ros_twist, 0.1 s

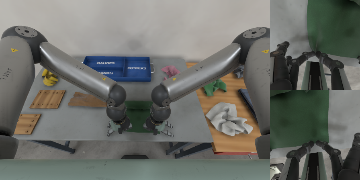R 318 -95 26, 0 1 -100, -12 -99 -1, 3, tips 0 -11 145, 23 102 129, 0 10 147, -23 103 129. L 319 67 28, -1 -2 -100, 8 -100 2, 0, tips 0 11 144, 23 -78 145, 0 -6 143, -23 -77 145. Base. Head 0 54. Camera 128 0 666, 58 0 -81, 0 -100 0

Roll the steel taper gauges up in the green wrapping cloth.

right_twist: {linear: {x: 0.001, y: 0.004, z: 0.003}, angular: {x: 0.00, y: 0.00, z: 0.00}}
right_gripper: {position: 0.009}
right_thumb: {thumb_x: 0.000, thumb_y: -0.010, thumb_z: 0.001}
right_index: {index_x: 0.000, index_y: 0.000, index_z: 0.000}
right_middle: {middle_x: 0.000, middle_y: 0.010, middle_z: 0.000}
right_ring: {ring_x: 0.000, ring_y: 0.000, ring_z: 0.000}
left_twist: {linear: {x: 0.004, y: -0.006, z: 0.011}, angular: {x: 0.00, y: 0.00, z: 0.00}}
left_gripper: {position: 0.000}
left_thumb: {thumb_x: 0.000, thumb_y: 0.000, thumb_z: 0.000}
left_index: {index_x: 0.000, index_y: 0.000, index_z: 0.000}
left_middle: {middle_x: 0.000, middle_y: 0.000, middle_z: 0.000}
left_ring: {ring_x: 0.000, ring_y: 0.000, ring_z: 0.000}
cmd_vel: {linear: {x: 0.000, y: 0.000}, angular: {z: 0.00}}
head: {pan: 0.00, tilt: 0.00}
